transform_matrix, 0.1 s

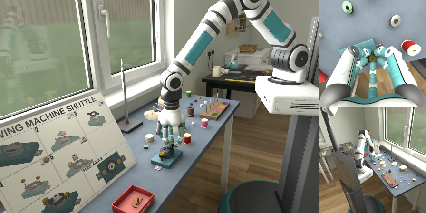R 531 298 53, 0 0 -100, -100 4 0, 25, tips 0 -21 146, 19 -6 146, 12 17 146, -12 17 146, -20 -5 146. Base. Camera 403 1086 506, 20 -91 -35, -98 -20 -3
matrix: -0.037 -0.999 -0.002 0.531 -0.999 0.037 0.000 0.298 0.000 0.002 -1.000 0.053; gripper: 0.025; thumb: 0.000 -0.021 0.146; index: 0.019 -0.006 0.146; middle: 0.012 0.017 0.146; ring: -0.012 0.017 0.146; little: -0.020 -0.005 0.146
base: 0.000 0.000 0.000

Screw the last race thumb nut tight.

matrix: -0.038 -0.999 -0.002 0.531 -0.999 0.038 0.000 0.298 0.000 0.002 -1.000 0.053; gripper: 0.017; thumb: 0.000 -0.017 0.146; index: 0.015 -0.004 0.146; middle: 0.010 0.013 0.146; ring: -0.010 0.013 0.146; little: -0.016 -0.004 0.146
